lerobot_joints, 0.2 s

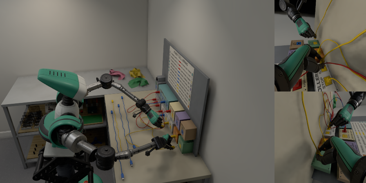R joints 98 52 -97 77 125 -30 -102, 704 -219 45, 71 -1 -70, 2 100 1, 3, tips 15 34 124, 16 60 125, 6 45 63, -10 43 56, -22 42 51. L joints 114 23 -119 78 103 -15 -53, 694 -11 64, 71 -1 -71, 0 100 -1, 3, tips 15 -34 125, 15 -60 126, 7 -45 63, -10 -43 56, -22 -42 51. Torso joints 190. Base. Camera 263 -1283 1091, 17 86 -48, 98 -20 -1
{"right_j1.pos": 97.8, "right_j2.pos": 51.7, "right_j3.pos": -97.1, "right_j4.pos": 76.6, "right_j5.pos": 125.5, "right_j6.pos": -30.3, "right_j7.pos": -102.2, "right_grip.pos": 3, "right_thumb_x.pos": 15.2, "right_thumb_y.pos": 34.1, "right_thumb_z.pos": 123.9, "right_index_x.pos": 15.6, "right_index_y.pos": 59.8, "right_index_z.pos": 125.4, "right_middle_x.pos": 6.5, "right_middle_y.pos": 44.5, "right_middle_z.pos": 62.9, "right_ring_x.pos": -9.9, "right_ring_y.pos": 43.2, "right_ring_z.pos": 56.2, "right_little_x.pos": -22.1, "right_little_y.pos": 41.6, "right_little_z.pos": 51.0, "left_j1.pos": 114.3, "left_j2.pos": 22.9, "left_j3.pos": -118.6, "left_j4.pos": 77.7, "left_j5.pos": 102.9, "left_j6.pos": -14.6, "left_j7.pos": -53.0, "left_grip.pos": 3, "left_thumb_x.pos": 15.4, "left_thumb_y.pos": -34.3, "left_thumb_z.pos": 124.5, "left_index_x.pos": 15.5, "left_index_y.pos": -59.6, "left_index_z.pos": 126.1, "left_middle_x.pos": 6.5, "left_middle_y.pos": -45.0, "left_middle_z.pos": 62.5, "left_ring_x.pos": -10.1, "left_ring_y.pos": -43.3, "left_ring_z.pos": 55.9, "left_little_x.pos": -22.0, "left_little_y.pos": -42.2, "left_little_z.pos": 50.6, "t1.pos": 190.2, "forward.pos": 0.0, "left.pos": 0.0, "turn_left.pos": 0.0}

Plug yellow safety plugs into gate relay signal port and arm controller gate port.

{"right_j1.pos": 97.5, "right_j2.pos": 50.2, "right_j3.pos": -96.8, "right_j4.pos": 75.1, "right_j5.pos": 125.5, "right_j6.pos": -30.4, "right_j7.pos": -102.3, "right_grip.pos": 1, "right_thumb_x.pos": 16.1, "right_thumb_y.pos": 40.0, "right_thumb_z.pos": 122.5, "right_index_x.pos": 16.3, "right_index_y.pos": 53.5, "right_index_z.pos": 123.5, "right_middle_x.pos": 6.5, "right_middle_y.pos": 44.5, "right_middle_z.pos": 63.9, "right_ring_x.pos": -10.0, "right_ring_y.pos": 43.0, "right_ring_z.pos": 56.5, "right_little_x.pos": -21.6, "right_little_y.pos": 41.7, "right_little_z.pos": 51.4, "left_j1.pos": 107.5, "left_j2.pos": 21.6, "left_j3.pos": -112.4, "left_j4.pos": 71.0, "left_j5.pos": 106.1, "left_j6.pos": -17.3, "left_j7.pos": -62.9, "left_grip.pos": 0, "left_thumb_x.pos": 16.9, "left_thumb_y.pos": -46.8, "left_thumb_z.pos": 120.5, "left_index_x.pos": 17.5, "left_index_y.pos": -47.5, "left_index_z.pos": 122.0, "left_middle_x.pos": 6.5, "left_middle_y.pos": -45.0, "left_middle_z.pos": 63.1, "left_ring_x.pos": -10.2, "left_ring_y.pos": -43.5, "left_ring_z.pos": 55.7, "left_little_x.pos": -21.5, "left_little_y.pos": -41.7, "left_little_z.pos": 51.1, "t1.pos": 189.7, "forward.pos": 0.0, "left.pos": 0.0, "turn_left.pos": 0.0}
